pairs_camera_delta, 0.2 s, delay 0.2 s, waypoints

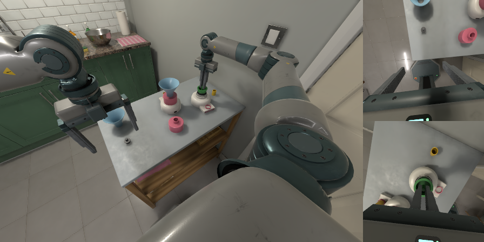R 140 -230 835, 0 66 75, 76 49 -43, 12. L -217 51 416, 0 66 75, 79 -47 41, 128. Base. Camera 617, 0 -65 -76

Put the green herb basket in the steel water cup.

R: position x=-1 y=+1 z=+1 rotation rx=+0.0 ry=-0.5 rz=-0.4 grip=-3 | L: position x=+0 y=+0 z=-1 rotation rx=+0.1 ry=+0.0 rz=+0.0 | base forward=+0 left=-1 turn_left=+0.0
